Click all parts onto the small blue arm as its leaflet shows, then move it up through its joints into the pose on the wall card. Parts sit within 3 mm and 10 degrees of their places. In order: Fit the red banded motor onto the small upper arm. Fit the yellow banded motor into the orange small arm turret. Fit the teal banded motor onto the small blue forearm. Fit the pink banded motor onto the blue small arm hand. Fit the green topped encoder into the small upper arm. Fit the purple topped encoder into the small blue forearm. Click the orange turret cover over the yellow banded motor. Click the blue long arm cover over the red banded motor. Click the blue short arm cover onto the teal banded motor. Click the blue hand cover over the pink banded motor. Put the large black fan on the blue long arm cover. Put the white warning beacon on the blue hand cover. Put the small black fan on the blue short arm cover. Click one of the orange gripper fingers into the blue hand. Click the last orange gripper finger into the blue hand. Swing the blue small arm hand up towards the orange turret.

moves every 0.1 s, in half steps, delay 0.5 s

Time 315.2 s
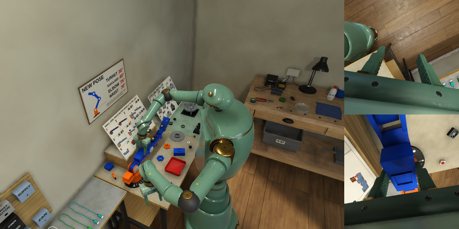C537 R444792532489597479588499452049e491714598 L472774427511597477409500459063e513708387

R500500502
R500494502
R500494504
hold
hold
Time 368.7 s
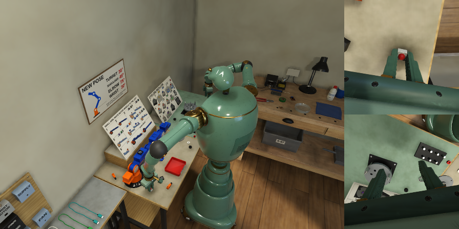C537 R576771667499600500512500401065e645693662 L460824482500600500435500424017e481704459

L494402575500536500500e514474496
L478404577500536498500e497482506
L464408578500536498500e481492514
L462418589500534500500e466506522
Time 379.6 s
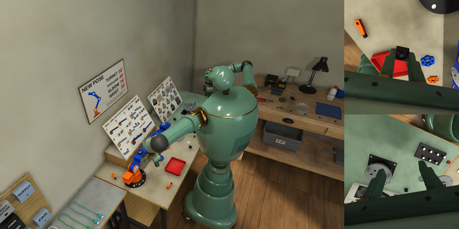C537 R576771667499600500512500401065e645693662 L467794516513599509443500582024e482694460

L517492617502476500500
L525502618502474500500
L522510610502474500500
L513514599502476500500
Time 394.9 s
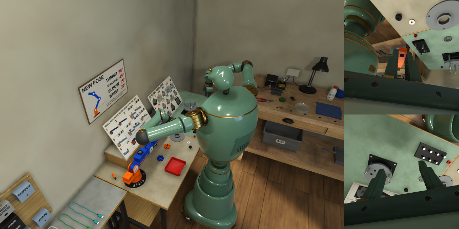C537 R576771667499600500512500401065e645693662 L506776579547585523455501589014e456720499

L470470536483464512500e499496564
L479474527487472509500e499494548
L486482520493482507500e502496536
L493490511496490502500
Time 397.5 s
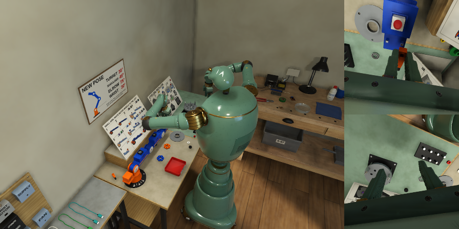C537 R576771667499600500512500401065e645693662 L484787620507599514411500545014e461733543

L502506500
L502506502
L500506502
L500508500
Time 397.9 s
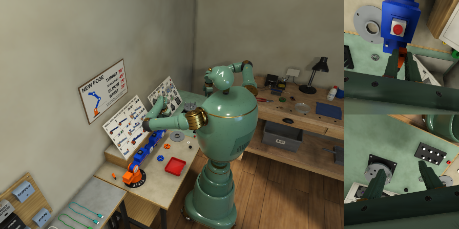C537 R576771667499600500512500401065e645693662 L484791619508599515411501545014e461735542

L502510500
L502510500
L500512500
L500514500
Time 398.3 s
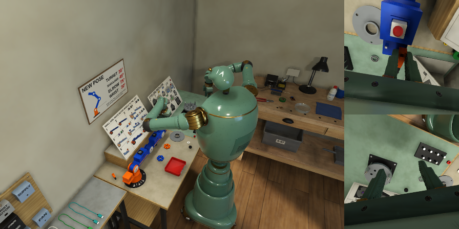C537 R576771667499600500512500401065e645693662 L484793620508599514411501545014e462736542

L502512500
hold
L502508500
L500506500
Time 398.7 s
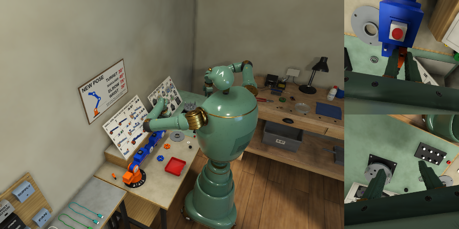C537 R576771667499600500512500401065e645693662 L484795619508599514411501545014e462737542

L500504500
hold
hold
L500504500500500502517
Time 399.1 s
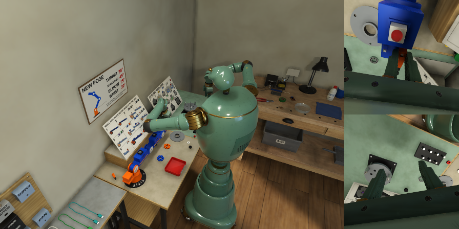C537 R576771667499600500512500401065e645693662 L484796619508599515411501545014e462737542

hold
hold
L502500500
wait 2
L500488500
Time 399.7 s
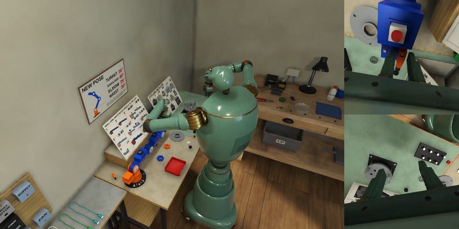C537 R576771667499600500512500401065e645693662 L484796619508599515411500545031e462737542

L500470500
L500448498500502500500
L500426498500510502500
L493408491500520504500
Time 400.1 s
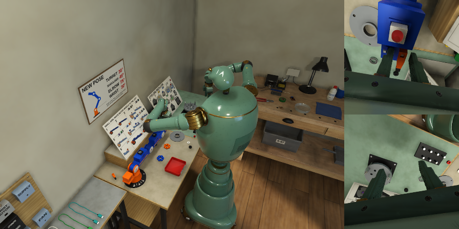C537 R576771667499600500512500401065e645693662 L484796620507599515411500545031e462737542

L486396479501528506500
L471406453501534508500
L453436421501536508500
L439466400501538508500
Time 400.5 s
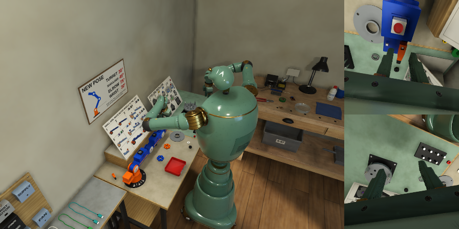C537 R576771667499600500512500401065e645693662 L484786619507599515412499548031e460732542

L434488393501538508500
L434498391501536508500
L434500391499536508500
L434500393499536508500
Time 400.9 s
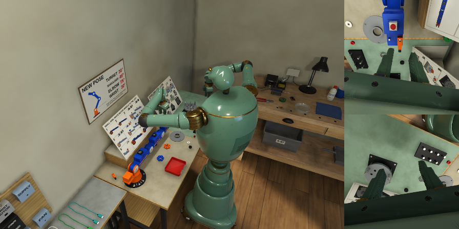C537 R576771668499600500512500401065e645693662 L478767610505599515426494567031e455720533

L434502391499536506500
L430500393499536506500
L426500398499536508500
L423500402499538510500
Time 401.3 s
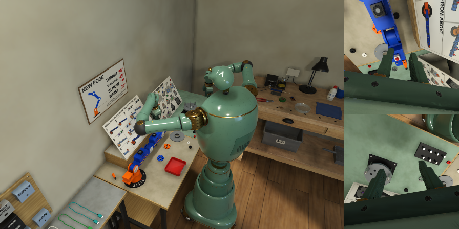C537 R576771667499600500512500401065e645693662 L464765587502599515448488585031e454715507

L417500407499538508500
L413500409499536508500
L410500411499536508500
L406500416499536510500e514494478
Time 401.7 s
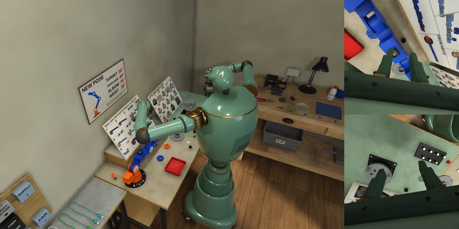C537 R576771667499600500512500401065e645693662 L448765564501599515473486595031e461709485

L406500416499536510500e509500487
L406500416499538510500e500504498
L406504416497538508500
L411520421497536508500
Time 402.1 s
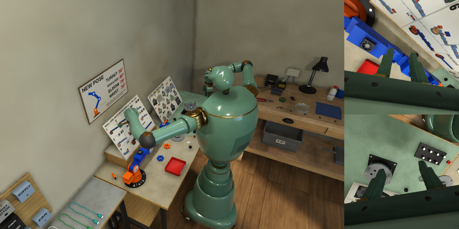C537 R576771667499600500512500401065e645693662 L429765544499599515502485599031e467705474

L418548431497536510500
L437578445497536510500
L462604466497536510500
L482618484497538510500
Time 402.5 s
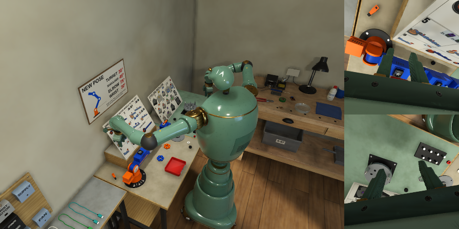C537 R576771667499600500512500401065e645693662 L409766526497599515530487595031e467705473

L496624496497538510500
L500622502497536510500
L500618502497534508500
L502600502497528508500
